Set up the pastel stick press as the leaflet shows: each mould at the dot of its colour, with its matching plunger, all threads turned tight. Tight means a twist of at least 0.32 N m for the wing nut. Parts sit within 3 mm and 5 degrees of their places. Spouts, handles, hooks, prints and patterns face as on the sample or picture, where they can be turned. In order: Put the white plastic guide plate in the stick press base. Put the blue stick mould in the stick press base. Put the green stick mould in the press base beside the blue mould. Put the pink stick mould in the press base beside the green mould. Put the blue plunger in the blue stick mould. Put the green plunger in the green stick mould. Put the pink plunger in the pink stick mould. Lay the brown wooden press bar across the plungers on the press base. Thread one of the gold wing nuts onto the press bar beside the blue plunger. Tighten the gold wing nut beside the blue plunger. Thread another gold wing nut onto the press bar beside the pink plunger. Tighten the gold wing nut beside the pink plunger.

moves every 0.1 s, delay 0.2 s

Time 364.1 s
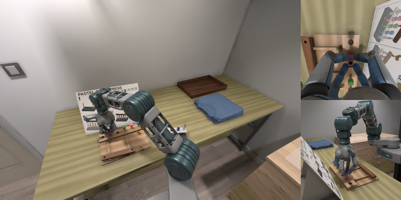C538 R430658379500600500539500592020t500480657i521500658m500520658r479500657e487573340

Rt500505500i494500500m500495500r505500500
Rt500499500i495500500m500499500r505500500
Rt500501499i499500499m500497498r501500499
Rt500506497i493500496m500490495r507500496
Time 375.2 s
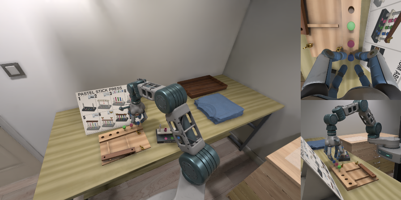C538 R476656398500600500538500592038t500471657i528500657m500528658r471500657e516567343

R500512500
R500507500
hold
hold
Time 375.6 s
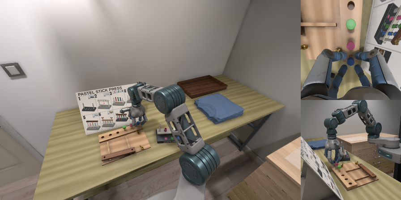C538 R476661398500600500538500592038t500471657i528500657m500528658r471500657e516569344

hold
Rt500505500i495500500m500495500r504500500
hold
Rt500505500m500495500r504500500
Rt500505500i495500500m500495500r504500500
Rt500505500i495500500m500495500r504500500
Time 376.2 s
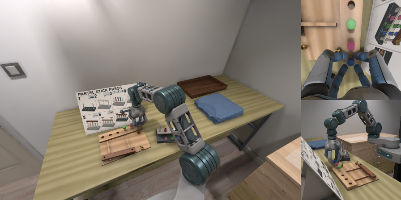C538 R476661398500600500538500592032t500475657i525500657m500525658r474500657e516569345

Rt500505500i495500500m500495500r504500500
Rt500505500i495500500m500495500r505500500
Rt500505500i495500500m500495500r505500500
Rt500499500i500500499m500500499r505500500
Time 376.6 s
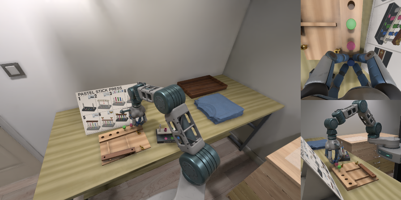C538 R476661398500600500538500592020t500481658i520500658m500520658r479500657e516569344

Rt500503498i496500498m500495498r502500499
Rt500508496i489500494m500488494r509500495
Rt500511495i485500493m500485493r512500493
R500499500
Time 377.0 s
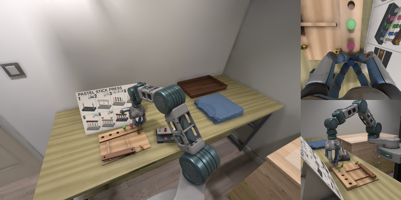C538 R476661398500600500538500592019t500481658i519500658m500519658r481500658e516569344

R500493500t500509496
R500485500500501500500
R500473500500502500500
R501464500501503500500
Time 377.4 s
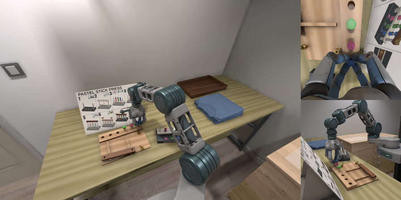C538 R476660398500600500538500592016t500483657i518500657m500518658r482500657e516568344

R508459498505504503500
R516461495509505506500m500485492r512500494
R525472492513505508500
R528486491516504509500t500510495i484500492m500483491r514500493
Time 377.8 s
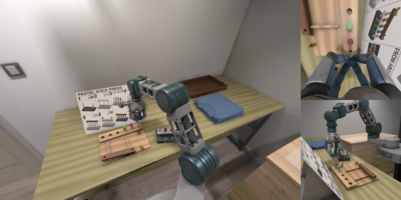C538 R478645398497600505543497590016t500483657i518500657m500518658r482500657e523560336

R531494490517503509500t500509496i487500494m500486494r511500495
R535495489517503508500i486500494m500485493r512500494
R541496488517504507500t500510495i484500492m500484492r514500493
R546496486516505506500t500509496i486500493m500485493r512500494
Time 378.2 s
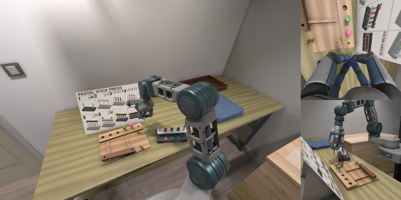C538 R490639395486595528549482585016t500483657i518500657m500518658r482500657e540552318

R551494485511506502500i487500494m501486493r511500495
R553493486504506498500
R552494488495506495500i486500493m501485493r512500494
R550495488488506494500t500510495i484500492m501483492r514500493
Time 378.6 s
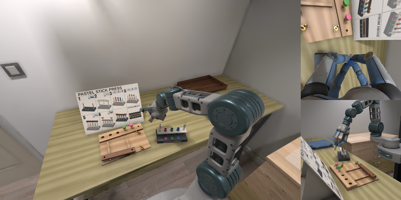C538 R509636389484587547557469576016t500483657i518500657m500518658r482500657e555549301

R544494490483506494500t500512495i483500491m501482491r516500492
R537495492481505494500t500512494i482500490m501481490r517500491
R532496495480504495500m501481490
R529498495480503496500m501481490e498506526
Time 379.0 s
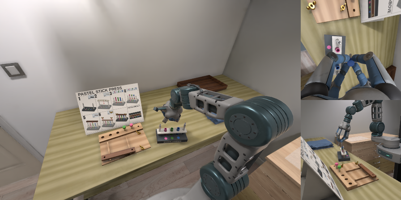C538 R530634384494594533561478576016t500483657i518500657m500518658r482500657e558549300

R525505496481503497500e499508528
R521512496484504498500
R512516499490503499500t500510495i485500492m501483491r514500493
R505515499495502499500t500508496i487500494m501486493r511500494
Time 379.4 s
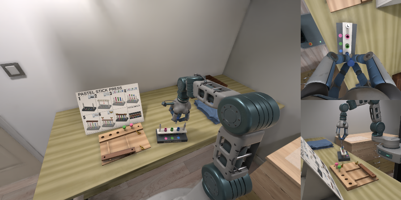C538 R541635381499600507564495577016t500483657i517500657m500518658r482500657e557551310

R502509499m501486493
R500504500m501486493
Rm501486493
hold
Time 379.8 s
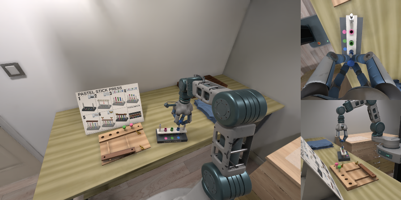C538 R544640380500600500566500575016t500483657i518500657m500518658r482500657e557552313

hold
R500500500501500500500
hold
R499501500501500500500
hold
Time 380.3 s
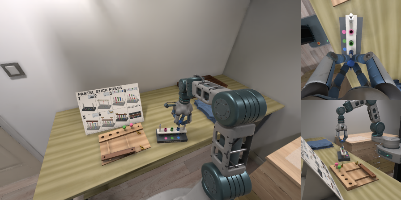C538 R544640381500600500566499575016t500483657i518500657m500518658r482500657e557552313

R499502501501500499500
R500503501
R500504500
R500505499
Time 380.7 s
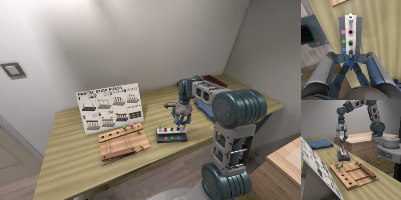C538 R543641381501600502566498575016t500483657i518500657m500518658r482500657e557552313

R500505500
R500505500
R500505500
R500506500
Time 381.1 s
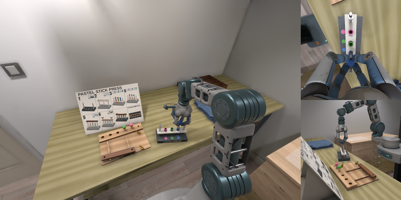C538 R544643381501600502566498575016t500483657i518500657m500518658r482500657e556552314

R500506500
R500506500
R500505500
R500505500
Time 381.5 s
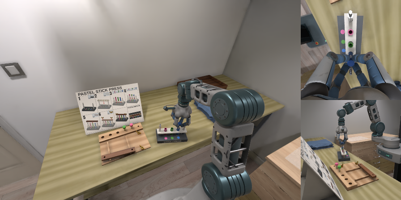C538 R544645381501600502566498575016t500483657i518500657m500518658r482500657e556553314

R500506500m501486493r511500495
R500506500m501486493
R500505500m501486493
R500504500m501486493
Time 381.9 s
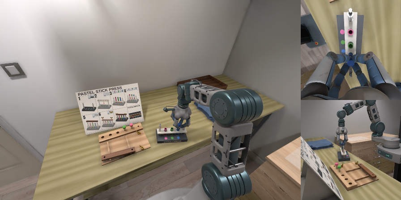C538 R544648381501600502566498575016t500482657i518500657m500518658r482500657e556553315

Rm501486493
Rm501486493
Rm501486493
Rm501486493
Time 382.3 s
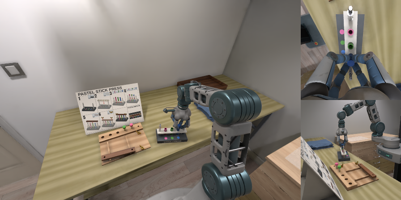C538 R544649381501600502566498575017t500482657i518500658m500518658r482500657e556553316

Rm501486493
Rt500506497i490500495m501489494r508500496
Rt500502499i497500498m500496498r503500499
Rt500499500i501500500m500501500r499500500
Rt500497500i503500500m500503500r497500500
Rt500495500i505500500m500505500r495500500
Rt500490500i511500500m500511500r489500500
Ri508500500m500508500r492500500
Rt500495500r495500500
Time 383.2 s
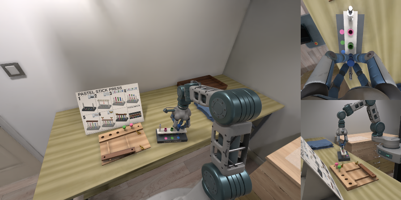C538 R544649381501600502566498575028t500477657i523500658m500524658r476500657e556553316

hold
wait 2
R500494500
R500485500
R500473500500499500500
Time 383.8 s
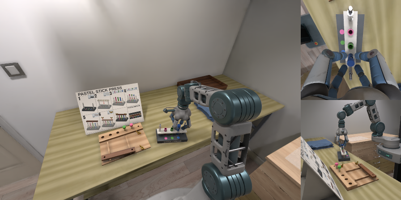C538 R544649381501600502566498575038t500471657i529500658m500529658r472500657e556553316

R498464500501498500500
R490461500505496501500
R481465501510495501500
R471480501515496502500
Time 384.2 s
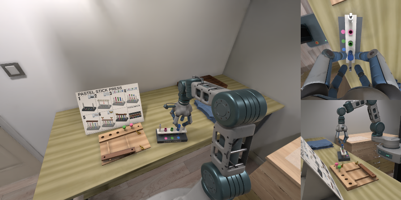C538 R543637381501600504565497576038t500471657i529500658m500529658r472500657e557551310

R465496501518496503500
R462506501519496505500
R459508501519496506500
R453509502517496508500
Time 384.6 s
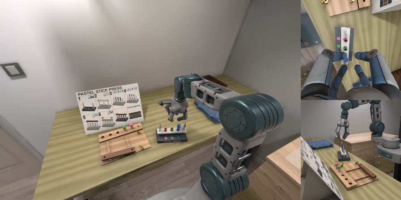C538 R530630382497597525560482578038t500471657i529500658m500529658r472500657e557549299

R448510503516495509500
R445512504511494509500
R443511504506494508500
R442511505500494505500
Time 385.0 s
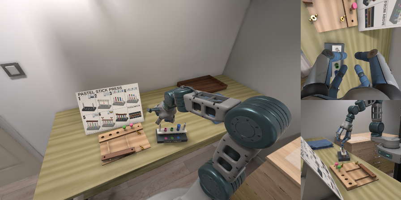C538 R510634384485587547558469576038t500471657i529500658m500529658r472500657e556549299

R442511505495494502500
R443510506489494499500e461509537
R445509507485495495500e456514540
R450509506483495492500
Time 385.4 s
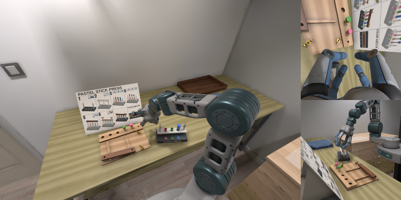C538 R486638386476587543553474581038t500471657i529500658m500529658r472500657e543551312

R453508505483495490500
R458507505484496489500
R462508505485497489500
R467514504487497490500
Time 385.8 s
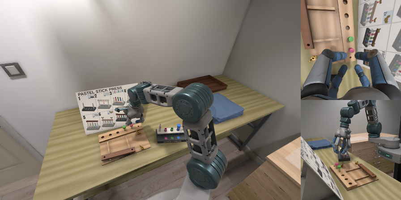C538 R466642388485597519545490589038t500471657i529500658m500529658r472500657e521558329

R474519504490497491500
R484520502494497494500
R493517501
R500509500
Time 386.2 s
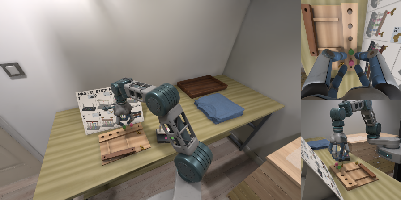C538 R454648389499600501540499592038t500471657i529500658m500529658r472500657e504567340

R501503500
hold
hold
hold
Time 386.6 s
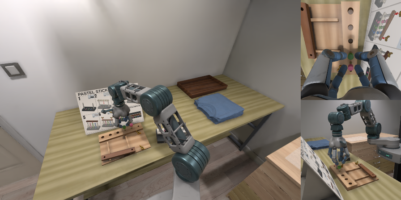C538 R453652389500600500539500592038t500471657i529500658m500529658r472500657e503568341

R501505500
R501511500
R501516500
R500516500
R500515500
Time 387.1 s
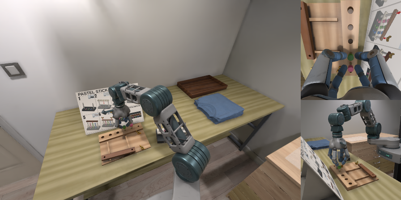C538 R453655389500600500539500592038t500471657i529500658m500529658r472500657e503569341

R500512500
R500507500
hold
hold
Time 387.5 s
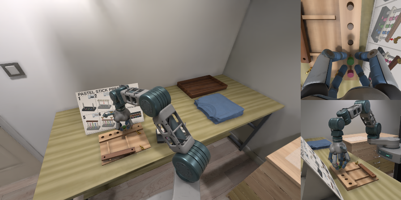C538 R453661389500600500539500592038t500471657i529500658m500529658r472500657e502570342

hold
Rt500505500i494500500m500494500r504500501
hold
Rt500505500m500494500r504500500
Rt500505500i494500500m500494500r506500500
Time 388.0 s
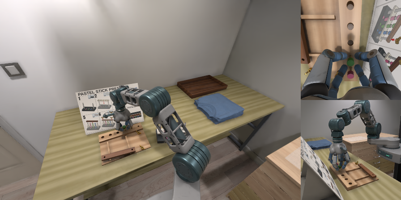C538 R453661389500600500539500592031t500475658i525500658m500525658r474500658e502570342

Rt500505500i494500500m500494500r506500500
Rt500505500i494500500m500494500
Rt500505500i494500500m500494500r506500500
Rt500501500i499500500m500499500r506500500
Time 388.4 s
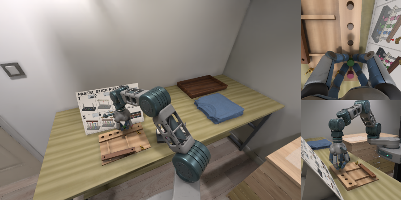C538 R453661389500600500539500592020t500480658i519500658m500519658r480500658e502570342

Rt500503498i494500497m500494497r506500497
Rt500508495i487500493m500487492r512500493
Rt500509495i485500492m500485492r513500492
hold
R501496500
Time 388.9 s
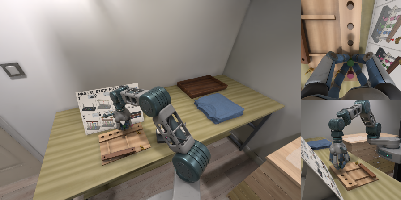C538 R453661389500600500539500592017t500482657i517500658m500518658r481500658e502570342

R500490500i487500494
R500480500
R500469500499501500500
R505461499501503502500
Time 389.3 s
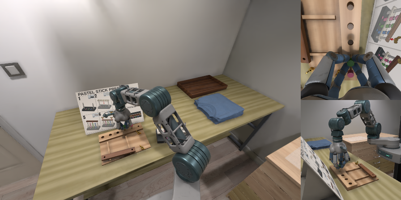C538 R453659389500600500539500592016t500482657i517500657m500518657r482500657e502569342

R512458498505505505500t500509496i485500492m500485492r514500493
R521465496509505508500
R529479496513504511500i484500491m500483491r516500492
R533491496514503512500t500510495i483500491
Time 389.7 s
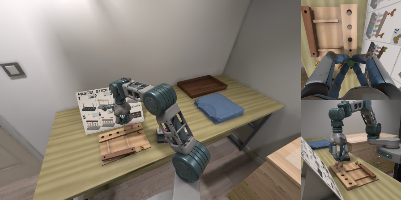C538 R456642389495600505544498590016t500482657i517500657m500517657r482500657e512561334

R535495495515503511500t500511495i482500490m500482490r517500491
R538497494516503510500m500481490r518500491
R543497494516504510500
R549496494515505508500
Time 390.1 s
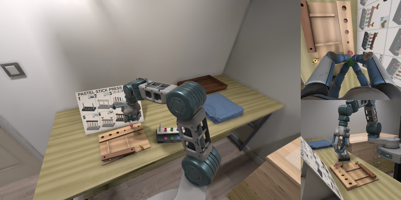C538 R469638387480594527549486586016t500482657i517500657m500517657r482500657e533553319

R553495494512505505500
R555495493507505500500
R556494494500506496500
R554495495493506493500
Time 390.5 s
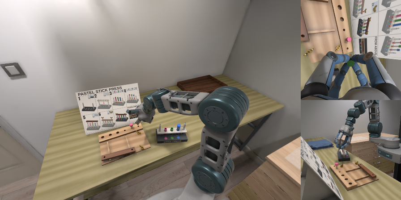C538 R490636385473585546556475579016t500482657i517500657m500517657r482500657e551549304

R550495496488506491500
R545495497484505490500
R539495498482504491500
R535496499481503492500
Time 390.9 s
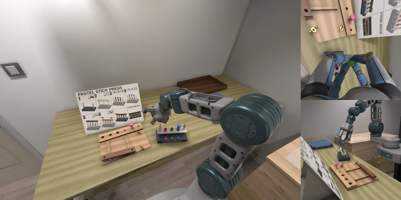C538 R512634383486591539561477576016t500482657i517500657m500517657r482500657e556549300

R532497499480503493500e496505524
R529501500481503494500
R525510500483504496500
R517515500488503498500
